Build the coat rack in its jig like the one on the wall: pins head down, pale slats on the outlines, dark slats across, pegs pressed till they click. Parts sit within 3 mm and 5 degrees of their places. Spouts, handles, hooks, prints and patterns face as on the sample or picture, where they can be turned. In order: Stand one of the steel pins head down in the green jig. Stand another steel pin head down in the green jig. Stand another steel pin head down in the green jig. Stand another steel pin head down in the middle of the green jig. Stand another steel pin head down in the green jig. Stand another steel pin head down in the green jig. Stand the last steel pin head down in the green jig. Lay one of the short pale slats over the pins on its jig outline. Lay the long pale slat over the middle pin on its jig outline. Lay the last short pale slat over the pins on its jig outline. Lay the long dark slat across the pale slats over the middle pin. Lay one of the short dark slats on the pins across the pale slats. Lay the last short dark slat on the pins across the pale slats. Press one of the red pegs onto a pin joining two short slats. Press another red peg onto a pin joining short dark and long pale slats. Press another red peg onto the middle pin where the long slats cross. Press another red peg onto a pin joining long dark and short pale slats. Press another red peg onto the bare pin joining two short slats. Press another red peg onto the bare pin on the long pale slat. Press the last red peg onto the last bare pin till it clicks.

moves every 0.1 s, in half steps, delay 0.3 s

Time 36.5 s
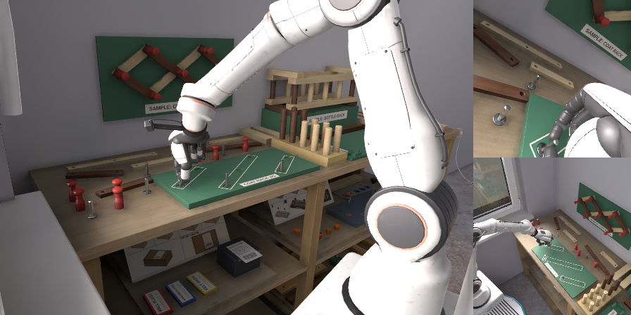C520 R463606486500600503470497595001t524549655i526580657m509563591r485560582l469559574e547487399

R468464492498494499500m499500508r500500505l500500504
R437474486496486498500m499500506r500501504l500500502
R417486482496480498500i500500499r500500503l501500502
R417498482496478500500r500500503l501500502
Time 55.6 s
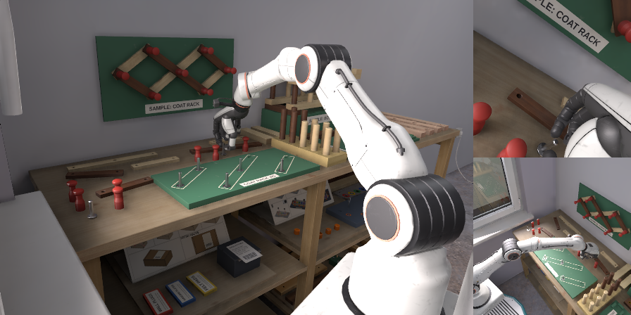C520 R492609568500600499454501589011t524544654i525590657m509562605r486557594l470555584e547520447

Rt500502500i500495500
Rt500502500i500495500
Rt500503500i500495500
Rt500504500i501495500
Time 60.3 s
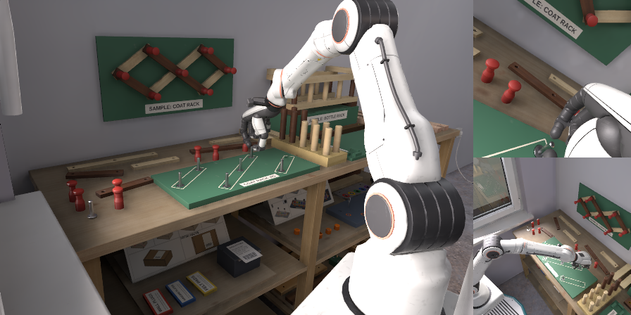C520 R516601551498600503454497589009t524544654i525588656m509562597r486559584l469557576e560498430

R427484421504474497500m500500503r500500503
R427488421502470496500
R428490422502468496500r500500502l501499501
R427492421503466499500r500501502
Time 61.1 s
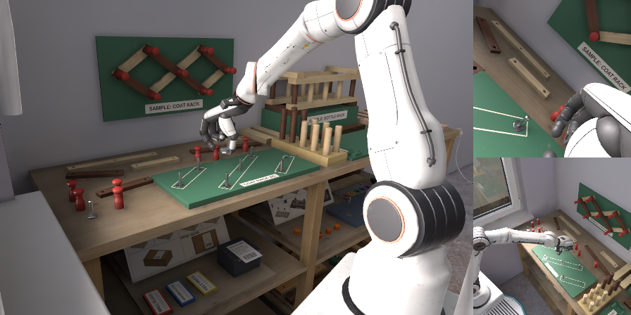C520 R486595519500600508426495567011t524543654i525589656m509562605r486557593l470555584e556489412

R427498421501464498500
R428500424503466499500
R427500421503466499500
R428498422503466499500
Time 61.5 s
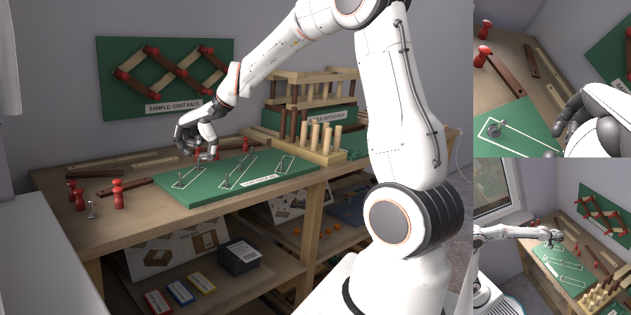C520 R470595502500599511411495546011t524543654i525589656m509562605r486557594l470555584e554487407

R428498424503466499500
R428498424503466499500
R427498421504466497500
R428498422504466497500
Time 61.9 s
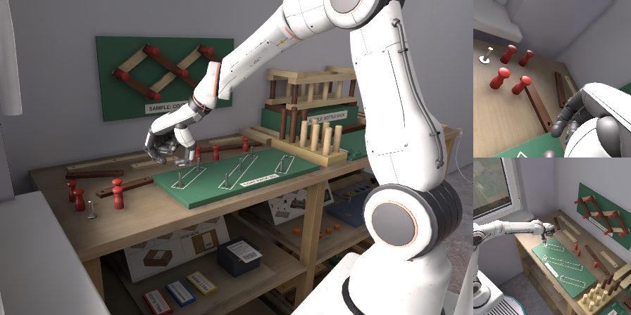C520 R454595486499599515402496521011t524543654i525589656m509562605r486557594l470555584e550487404

R428500424503466499500
R428498424503466499500
R429498425503470499500
R429498425500474500500
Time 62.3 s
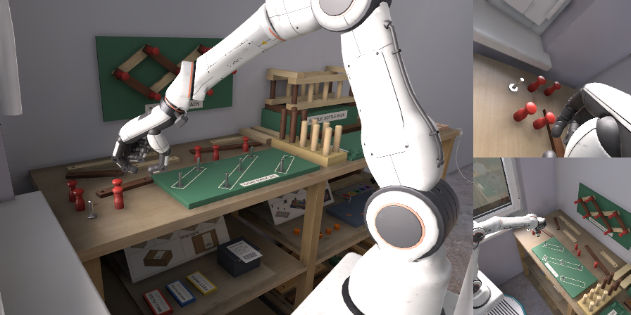C520 R438595469498598518400499496011t524543654i525589656m509562605r486557594l470555584e545488403

R430504428500480500500
R436508433500488500500
R459518455499494502500
R480526478
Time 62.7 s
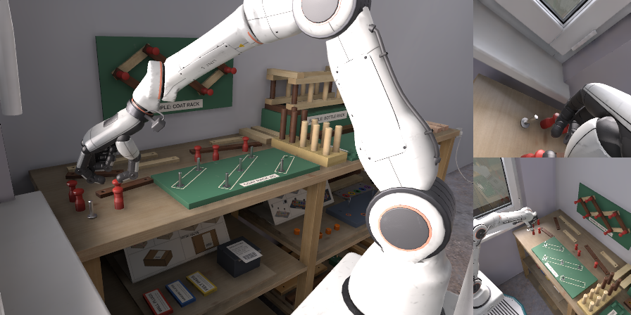C520 R422596452496598519403501474011t524543654i525589656m509562605r486557594l470555584e537491402

R496518495
R500506500
hold
hold
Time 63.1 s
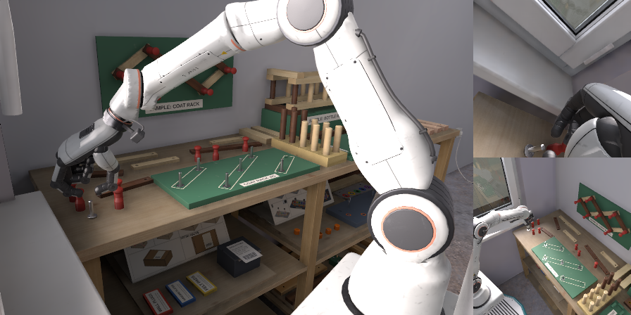C520 R414600444495598519405501470011t524543654i525589656m509562605r486557594l470555584e531494401

hold
hold
R504498502
hold
hold
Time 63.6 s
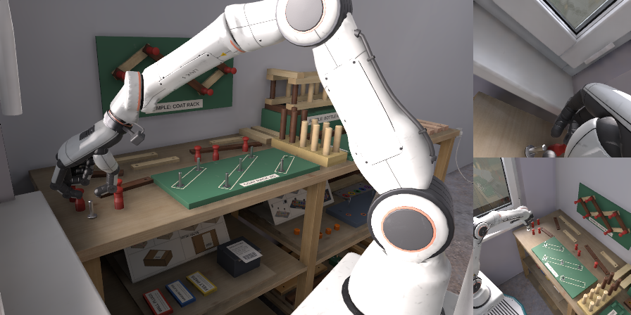C520 R414601444494598519405500470011t524543654i525589656m509562605r486557594l470555584e531494401

hold
R502514501
R504530502502498501500
R504534502
R502526501
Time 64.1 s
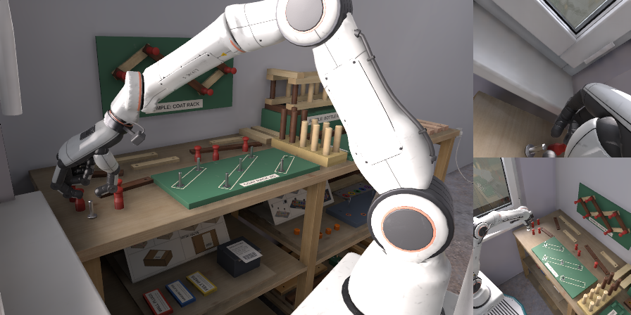C520 R414601444494598519405500470011t524543654i525589656m509562605r486557594l470555584e531494401

R503516499
hold
hold
hold
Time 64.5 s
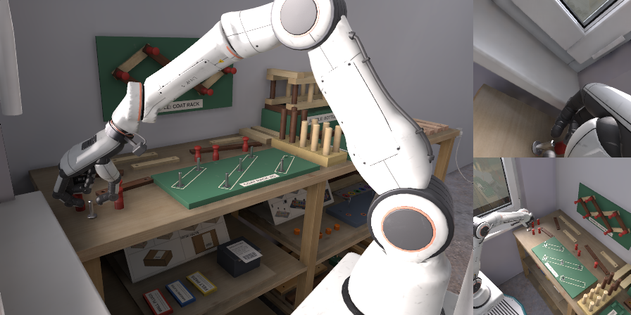C520 R414607444494598520405500469011t524543654i525589656m509562605r486557594l470555584e529496402

hold
R503500499t500505500i500496500
hold
R502500501i500495500
Rt500503500i500495500
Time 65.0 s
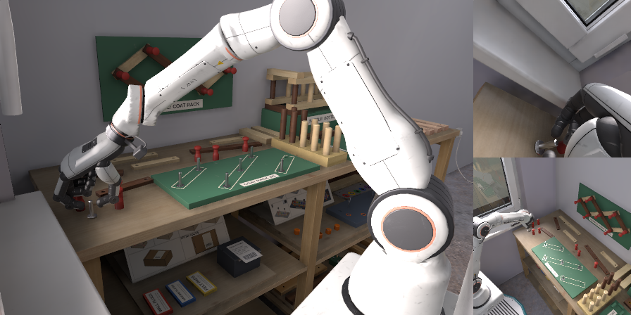C520 R414608444494598520405500469011t524543654i525589656m509562605r486557594l470555584e529496402

Ri500495500
Rt500503500i500495500
Rt500503500i500495500
Rt500504500i500495500
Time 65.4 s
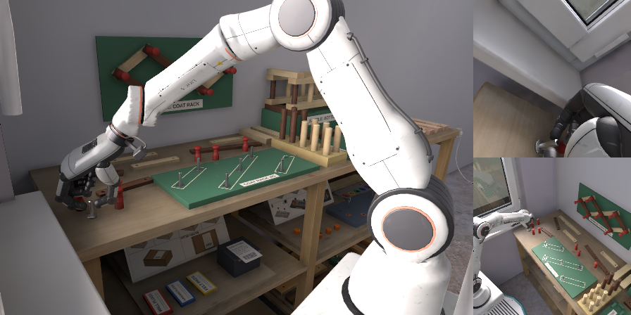C520 R414608444494598520405500469002t524549654i525583657m509562605r486557594l470555584e528496402

Rt500499500i500499500
Rt501501499i501498498m500500499r500500499l500501499
Rt501503498i501497497m500499495r500500496l501500496
Rr500500496l501500496
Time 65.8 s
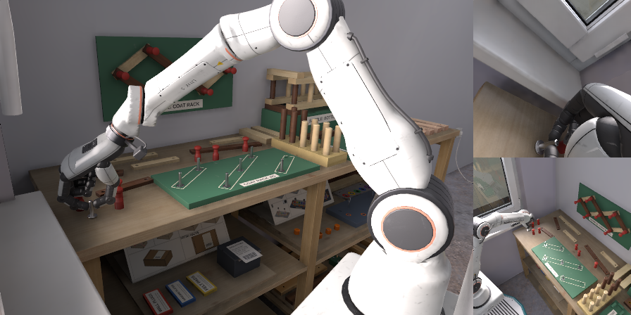C520 R414608444494598520405500469000t524552655i526579658m509562605r486557594l470555584e528496402

Rt500504499i500497499m500500495r500500496l501501496
Rm500500495r500500496l501501496
R503496499r500500496
R503484499t501503499i501496499m500500496r500501496l500501497
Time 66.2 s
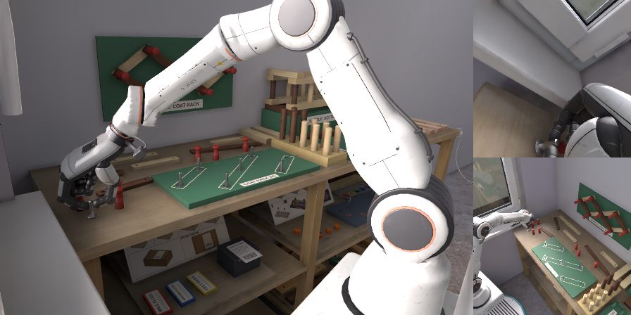C520 R414608444494598520405500469000t524552654i526579656m509561600r486557590l470556581e528496402

R503466499
R502442501500502500500m500501497r499501497l500501498
R508426507500504500500
R530426523500506500500m500502498r499502498l500501498
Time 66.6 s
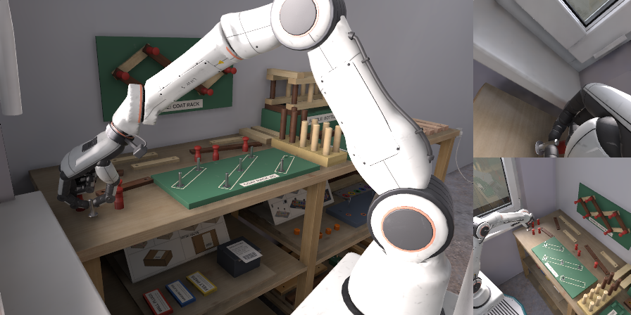C520 R414606444494598520405500469000t524552654i526579657m509561595r487557585l470557576e529496402

R555438541500510500500
R574464556498514499500
R584486564498518499500
R584498567500522500500
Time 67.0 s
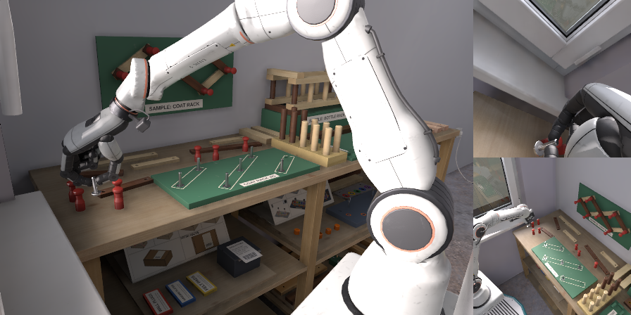C520 R418592448494598520404500473000t524552654i526578657m509563592r486559582l469558574e535492400

R586500568500524500500
R587498566501524498500
R586500568501526498500
R585500565501526498500
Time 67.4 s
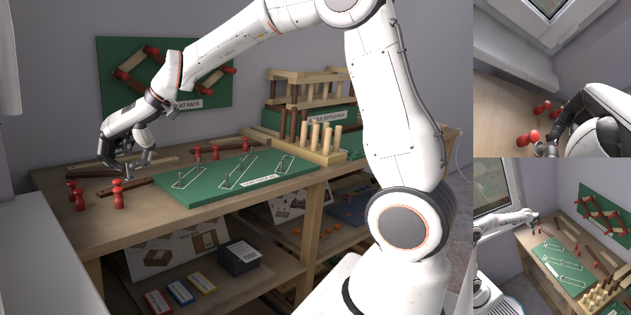C520 R435589462496598520401499487000t524552654i526578657m509564592r486559582l469559574e545487399

R586500568501524498500
R587498566501524498500
R585500565501524498500
R584500567503524499500
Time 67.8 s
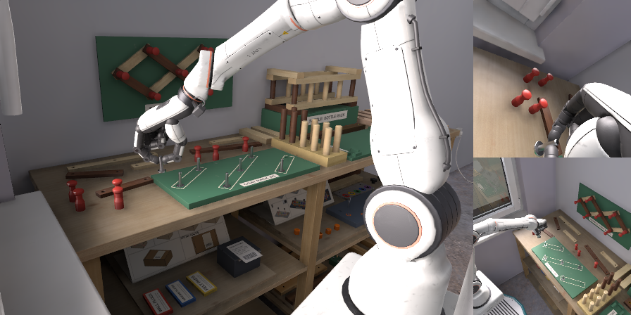C520 R454589476500598520400498506000t524552654i526578657m509564592r486559582l469559574e553485398

R584500567501526498500
R585500565501526498500
R586500568501524498500
R584500567503524499500
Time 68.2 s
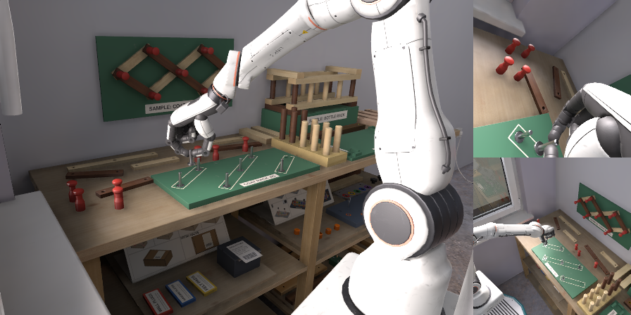C520 R472589491503598520403498524000t524552654i526578657m509564592r486559582l469559574e558484397

R584500567503524499500
R586500568501526498500
R584500567501526498500
R583500566501524498500
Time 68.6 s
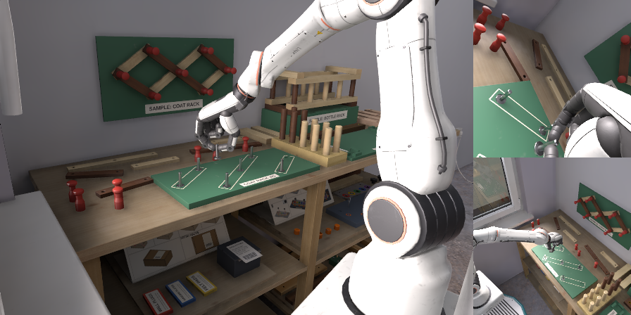C520 R491589506506598519409497542000t524552654i526578657m509564592r486559582l469559574e561484399

R584500567503524499500
R584504567504524497500
R585508565501524498500
R583514566501524498500
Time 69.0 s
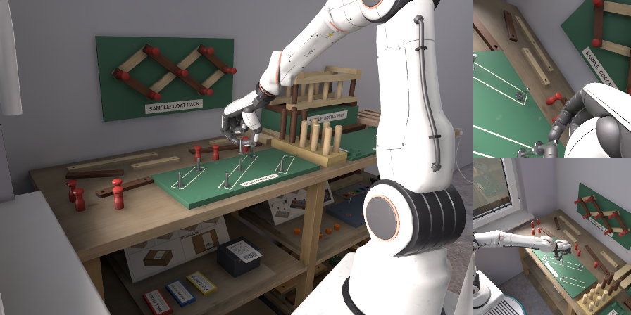C520 R509589520509598517418497558000t524552654i526578657m509564592r486559582l469559574e564484403

R584520567503524499500
R584524564503520499500
R582526563503516499500
R577528560503512499500
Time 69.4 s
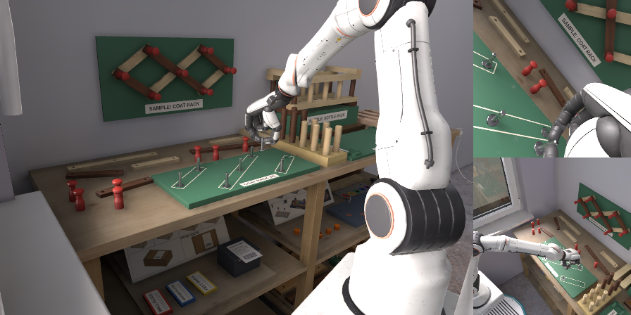C520 R527591535512598515430498571000t524552654i526578657m509564592r486559582l469559574e566487410

R573528558
R555524541503504499500
R534518525
R515508510
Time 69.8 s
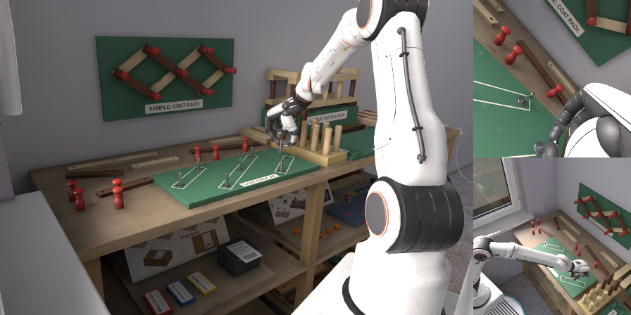C520 R545597549513598514438497579000t524552654i526578657m509564592r486559582l469559574e569492421

R505502503
R499498497501500498500
R499498497501500498500
hold
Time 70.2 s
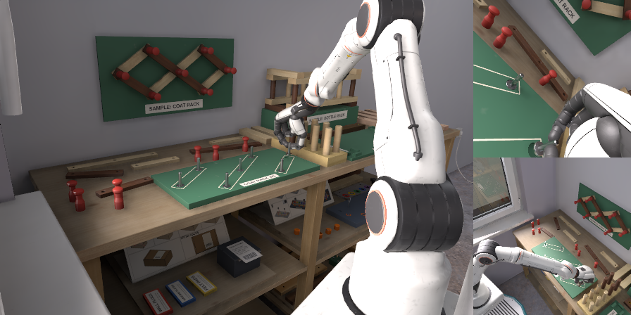C520 R551601554513598514439497579000t524552654i526578657m509564592r486559582l469559574e571495427

hold
R499504497
R499512497
R499514497
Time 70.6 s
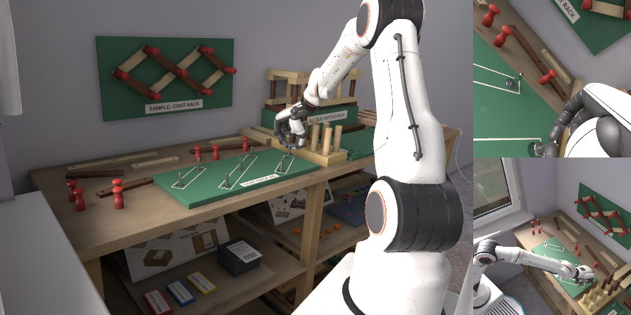C520 R551601554514598515439497579000t524552654i526578657m509564592r486559582l469559574e571495427

R501510498
R501506498
R501506498
hold
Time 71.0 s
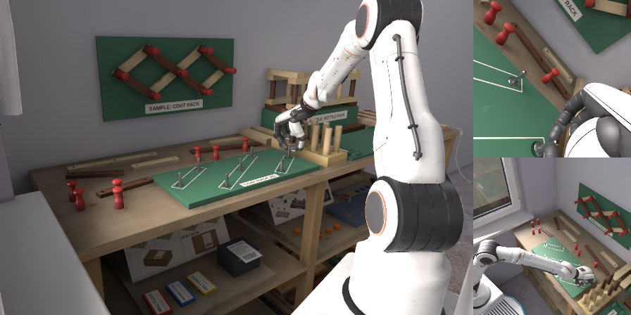C520 R551604554514598515439497579000t524552654i526578657m509564592r486559582l469559574e571496428

hold
hold
hold
hold
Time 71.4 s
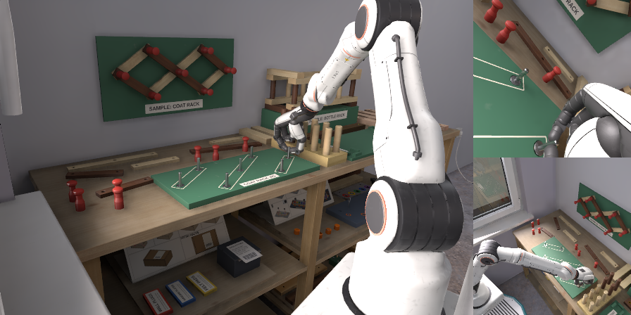C520 R551605554514598515439497579000t524552654i526578657m509564592r486559582l469559574e571496428

R499498497
R497498496
hold
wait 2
Rt501501499i500498499
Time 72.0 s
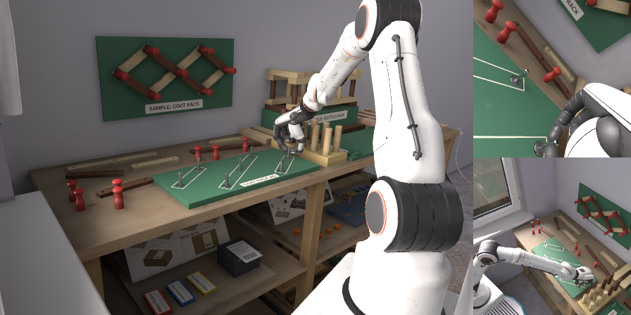C520 R551605554514598515439497579000t524552654i526578657m509564592r486559582l469559574e571496428

Rt500500499i500499500
R499500497t500499500i500501500
Rt500499500i500502500
Rt500498500i500503500
R501494498t500497500i500503500
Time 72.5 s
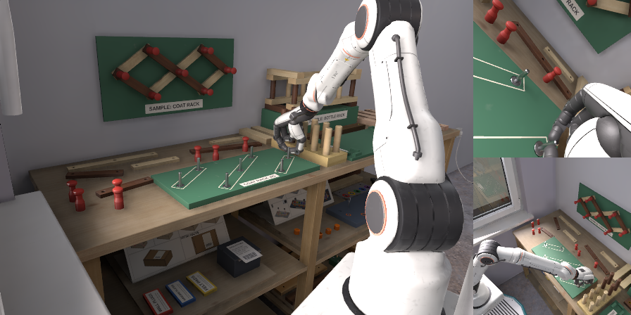C520 R551605554514598515439497579000t525551654i526578657m509564592r486559582l469559574e571496428

R501478498t500492500i499509499m500499505r500499503l500499502
R496460498t500488500i498514499m500499508r500500505l500499505
R470452493t499489502i498512500m499500508r500499505l500499505
R439456487499500502500t500495500m499499508
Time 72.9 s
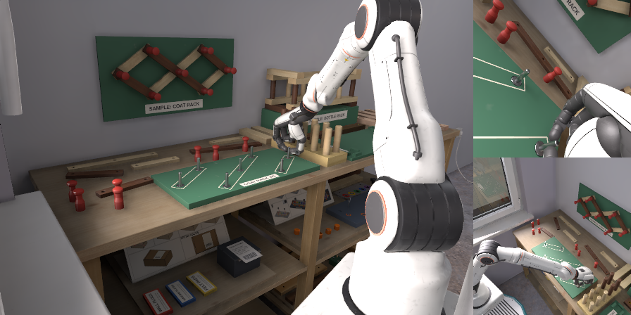C520 R551605554514598515439497579003t524549654i526582657m509564592r486559582l469559574e571496428

R412470486499500502500t500499500r500500503l500500502
R397486485496500503500r500500503l501500502
R391496484495500504500m500500502r500500503l501500502
R393498483497500505500r500500503l501500502
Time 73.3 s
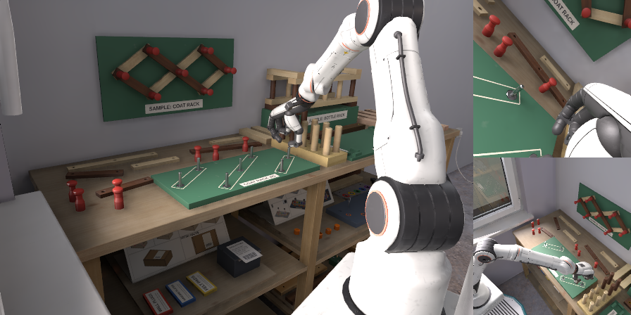C520 R544596553514598515439496579021t524537655i524596657m509562602r486558587l469557579e569494425

R391500482497500505500r500500503l500500502
R393498483497500505500l500499502
R395496484496500507500r500499502
R395496484496500507500l501499501
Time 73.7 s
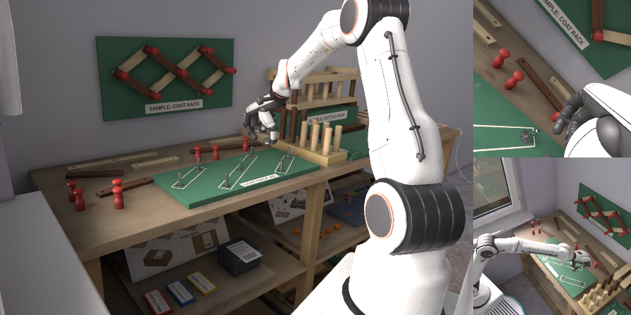C520 R521595549511599512440497580021t524537655i524596657m508561605r486558591l469557582e561494424

R393496483496500507500l501499501
R393498483496500507500
R393498483496500507500
R393500483497500505500
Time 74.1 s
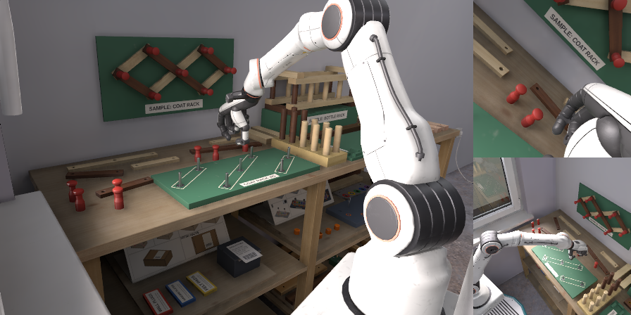C520 R497595546508599508440498580021t524537655i524596657m508561606r486557594l469556584e553497426

R396504482497500505500
R395508484496500507500
R397520485496500507500
R401530485497500505500
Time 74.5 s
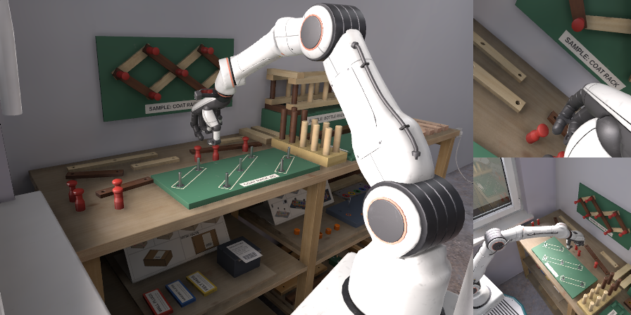C520 R474595542505600505440499580021t524537655i524596657m508561606r486557594l470555585e544502429

R406538485499500506500
R415540485500500504500
R433536489
R454526493
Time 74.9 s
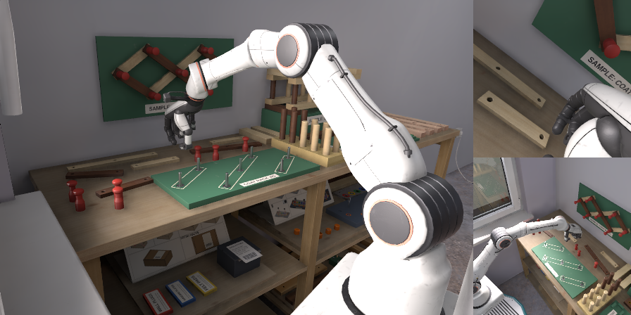C520 R451600539502600501441500581021t524537655i524596657m508561606r486557594l470555585e533512432

R479510497
hold
hold
hold
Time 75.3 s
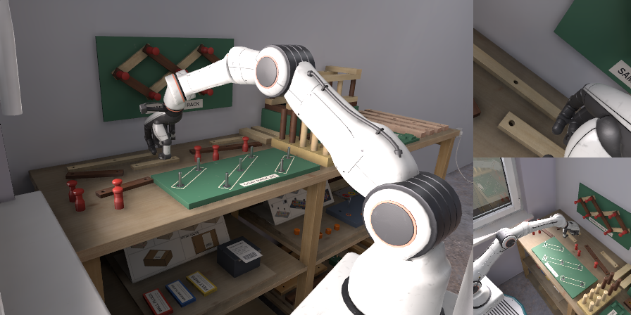C520 R435608536501600501441500581021t524537655i524596657m508561606r486557594l470555585e525521435

hold
hold
hold
R502498501
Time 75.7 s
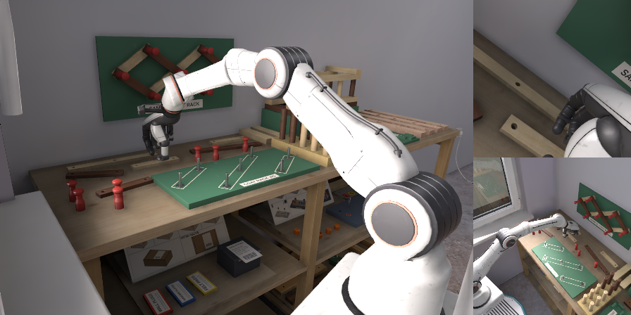C520 R434608536500600501441499581021t524537655i524596657m508561606r486557594l470555585e524521435

hold
R503500499
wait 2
R503508499499500502500
R503518499
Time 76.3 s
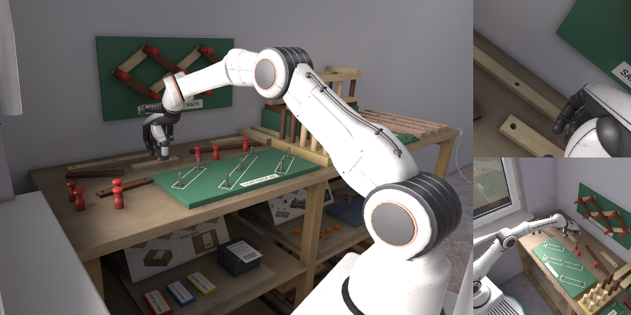C520 R435608536500600501441499581021t524537655i524596657m508561606r486557594l470555585e525521435

R502524496
R501520498
R501516498
R501514498
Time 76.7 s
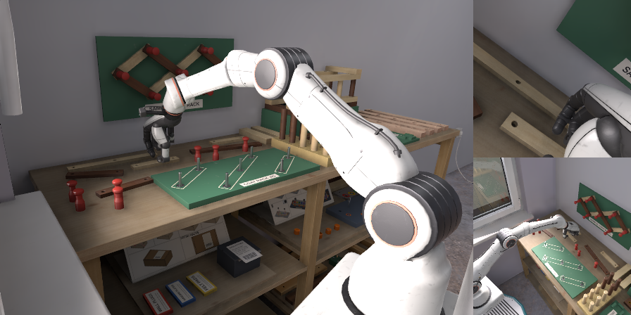C520 R435611536499600501441499581021t524537655i524596657m508561606r486557594l470555585e525522435

R501506498
hold
hold
Rt500505500i500495500
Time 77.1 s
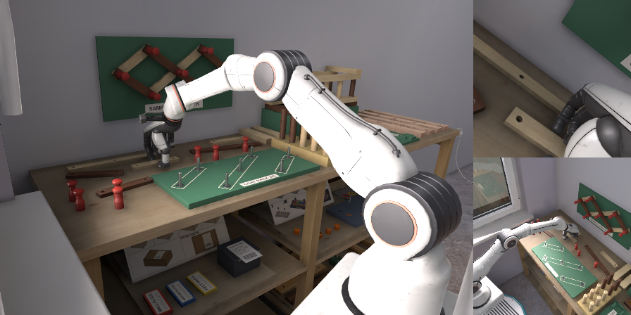C520 R435615536499600501441499581020t524537655i524596656m508561606r486557594l470555585e524523436

hold
Ri500495500
Rt500502500i500495500
hold
Rt500505497i501493497m500501498r500500498l500500499
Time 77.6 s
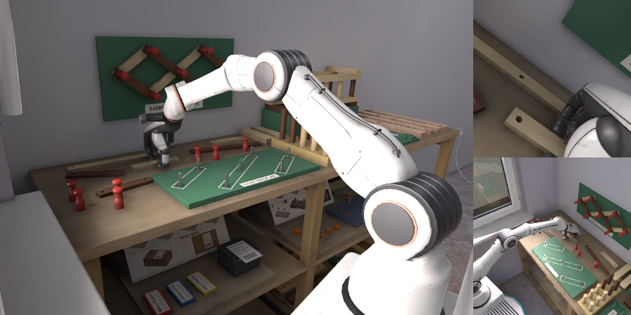C520 R435615536499600501441499581015t524540655i524593656m508561605r486557594l470555585e524523436

Rt502513494i503486493m500500496r500500496l501500496
Rt503520491i504481490m500500495r500500496l501501496
R501492498t502519492m500500495r500500496l501501496
R501480498t502520492i503480491m500500495r500500496l501501496
R506462494500498500500m500500496r500500496
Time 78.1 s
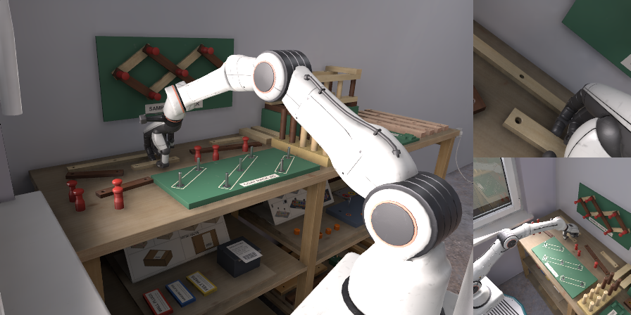C520 R435615536499600501441499581012t524543654i525589655m509562603r486557592l470555583e524523436

R514446487500494500500t502520491m501500496r500501496l500501497
R524434477500488500500m501500496r500501496l500501497
R531426469500476500500i504480490m500500496r500501496l500501497
R537432461500468500500m500501496r499501496l500501497
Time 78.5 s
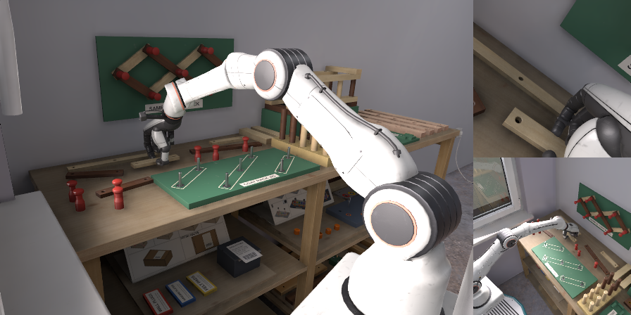C520 R435612536499600501440499580011t524543654i525589656m509562597r486557587l470557578e525521435

R547448451498466499500
R554470443497468501500m500502498r499502498l500501498
R559488439497466501500
R561498438496466500500
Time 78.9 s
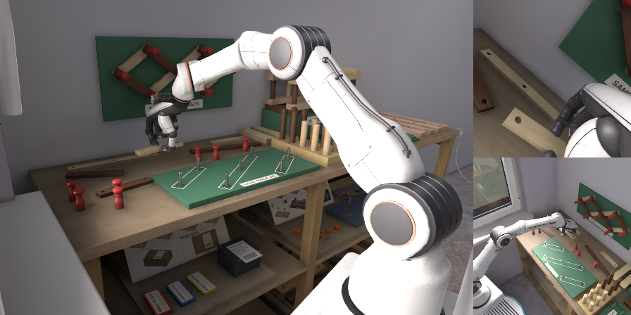C520 R441597530499600502428498569011t524543654i525589656m509562591r486558582l469558574e532510430

R560500435496466498500r500502499
R560504435496468498500
R560514437496472500500
R551520448496480500500
